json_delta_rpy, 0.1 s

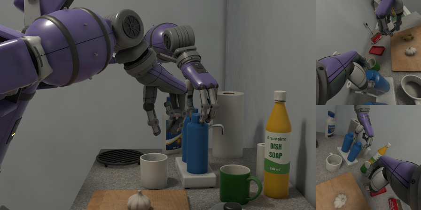R 425 -264 193, 0 0 -100, 88 47 0, 19, tips 15 30 124, 24 64 126, 6 64 125, -10 40 66. L 525 -87 179, 0 0 -100, -49 87 0, 35, tips 15 -22 125, 24 -72 125, 6 -73 125, -10 -40 65. Base. Camera 365 -1027 371, 6 98 -17, 100 -6 -1

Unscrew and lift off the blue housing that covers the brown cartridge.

{"left": {"rotation": {"roll": 0.1, "pitch": 0.0, "yaw": -10.2}, "grip": 0.39}}
